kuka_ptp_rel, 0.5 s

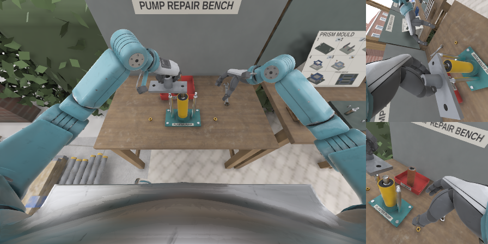R joints 44 41 -35 101 58 -66 35, 535 -178 247, -7 41 -91, 99 16 0, 80, tips 15 -1 125, 21 94 126, 4 94 126. L joints 58 23 -47 107 43 -79 -21, 534 63 307, 45 17 -88, -34 94 1, 33, tips 15 -23 124, 20 -71 125, 5 -71 125. Torso joints 388. Base. Head 0 58. Camera 112 0 650, 53 0 -85, 0 -100 0

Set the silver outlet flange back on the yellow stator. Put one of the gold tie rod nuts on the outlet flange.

R: GRIP(79.7)
L: PTP_REL {A1 1.26, A2 -8.77, A3 -4.63, A4 -8.14, A5 -5.86, A6 2.15, A7 2.21}
L: GRIP(18.6)
